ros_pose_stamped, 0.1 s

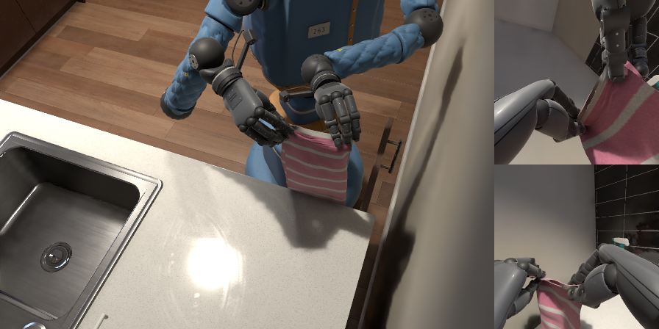R 523 -335 1179, 48 58 -65, 87 -37 32, 0, tips 15 35 124, 24 48 124, 6 48 125, -13 48 120. L 584 -247 1171, 92 -14 -37, -35 16 -92, 0, tips 15 -36 125, 24 -50 125, 6 -51 125, -13 -48 121. Camera 990 -549 1817, -55 15 -82, 38 92 -8
right_pose: {position: {x: 0.5233, y: -0.3352, z: 1.1786}, orientation: {x: -0.719, y: -0.556, z: -0.407, w: 0.092}}
right_gripper: {position: 0.0000}
right_thumb: {thumb_x: 0.0155, thumb_y: 0.0349, thumb_z: 0.1244}
right_index: {index_x: 0.0236, index_y: 0.0485, index_z: 0.1242}
right_middle: {middle_x: 0.0056, middle_y: 0.0485, middle_z: 0.1250}
right_ring: {ring_x: -0.0126, ring_y: 0.0475, ring_z: 0.1204}
left_pose: {position: {x: 0.5842, y: -0.2471, z: 1.1711}, orientation: {x: -0.505, y: 0.656, z: -0.407, w: 0.387}}
left_gripper: {position: 0.0000}
left_thumb: {thumb_x: 0.0153, thumb_y: -0.0362, thumb_z: 0.1247}
left_index: {index_x: 0.0237, index_y: -0.0499, index_z: 0.1248}
left_middle: {middle_x: 0.0056, middle_y: -0.0511, middle_z: 0.1245}
left_ring: {ring_x: -0.0126, ring_y: -0.0475, ring_z: 0.1205}

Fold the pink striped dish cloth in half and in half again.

right_pose: {position: {x: 0.5431, y: -0.3394, z: 1.1789}, orientation: {x: -0.702, y: -0.573, z: -0.415, w: 0.082}}
right_thumb: {thumb_x: 0.0179, thumb_y: 0.0507, thumb_z: 0.1196}
right_index: {index_x: 0.0227, index_y: 0.0422, index_z: 0.1215}
right_middle: {middle_x: 0.0056, middle_y: 0.0441, middle_z: 0.1226}
right_ring: {ring_x: -0.0128, ring_y: 0.0465, ring_z: 0.1199}
left_pose: {position: {x: 0.5988, y: -0.2474, z: 1.1705}, orientation: {x: -0.508, y: 0.675, z: -0.384, w: 0.373}}
left_thumb: {thumb_x: 0.0178, thumb_y: -0.0515, thumb_z: 0.1201}
left_index: {index_x: 0.0226, index_y: -0.0409, index_z: 0.1214}
left_middle: {middle_x: 0.0056, middle_y: -0.0479, middle_z: 0.1230}
left_ring: {ring_x: -0.0130, ring_y: -0.0473, ring_z: 0.1204}
